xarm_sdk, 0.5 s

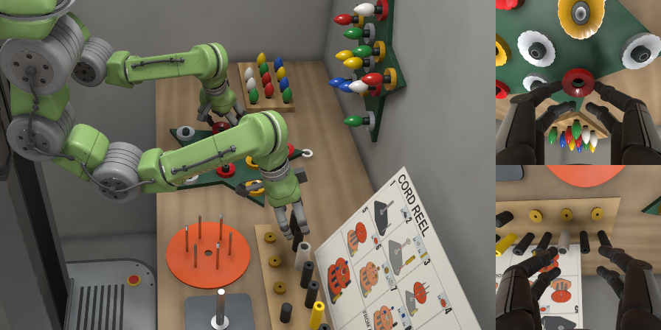R 541 -270 971, 34 0 -94, 0 100 0, 61, tips 18 -38 147, 18 38 147, -18 38 147, -18 -37 146. L 432 155 902, 20 28 -94, -81 58 0, 44, tips 18 29 147, 18 -31 147, -18 -20 145, -18 20 145. Base. Camera 292 -1079 1879, 13 73 -67, 99 -12 6
right.set_servo_cartesian([540.6, -270.5, 971.4, 179.8, 19.9, 179.8])
right.set_gripper_position(409)
right.move_thumb(18.4, -38.2, 146.9)
right.move_index(18.4, 38.4, 146.9)
right.move_middle(-18.4, 37.5, 146.8)
right.move_ring(-18.4, -37.5, 146.4)
left.set_servo_cartesian([432.0, 155.0, 902.4, 179.9, 20.1, -125.7])
left.set_gripper_position(296)
left.move_thumb(18.2, 29.4, 147.0)
left.move_index(18.4, -30.5, 146.8)
left.move_middle(-18.4, -20.3, 145.1)
left.move_ring(-18.4, 20.0, 145.2)
base.move(0.0, 0.0, 0.0)

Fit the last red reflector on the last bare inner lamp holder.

right.set_servo_cartesian([540.7, -270.3, 971.4, 179.8, 19.9, 179.8])
right.move_thumb(18.3, -38.5, 147.1)
right.move_index(18.4, 38.4, 147.0)
right.move_middle(-18.4, 37.9, 146.8)
right.move_ring(-18.4, -37.8, 146.4)
left.set_servo_cartesian([431.3, 155.6, 891.2, 179.9, 20.0, -125.7])
left.set_gripper_position(195)
left.move_thumb(18.2, 22.5, 145.7)
left.move_index(18.4, -20.5, 144.7)
left.move_middle(-18.4, -21.1, 145.4)
left.move_ring(-18.4, 20.8, 145.4)
base.move(0.1, 0.0, 0.0)
